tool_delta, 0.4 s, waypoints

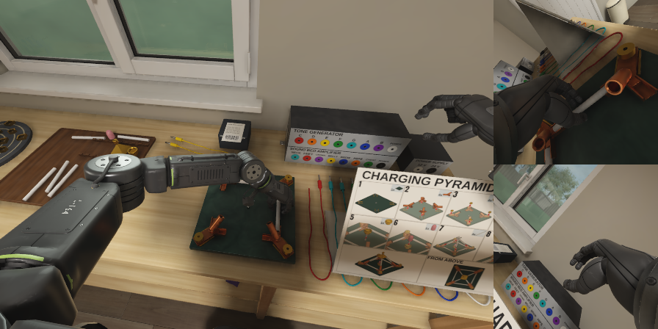R 349 259 334, -19 76 62, -22 -64 73, 28, tips 13 19 105, 20 59 105, 5 60 105, -8 34 55, -18 33 50. L 98 593 346, 0 100 1, -99 0 11, 20, tips 13 -23 105, 20 -56 106, 6 -55 105, -9 -34 51, -18 -34 47. Base. Head 8 48. Camera 630, 0 74 67, 100 0 0

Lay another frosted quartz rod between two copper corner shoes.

R500500500500500500500t500500500i500499500r500500499l500500500 L496527474500500491496t500495500i500504500m500503500r500500504l501501503 B500500500 E501500
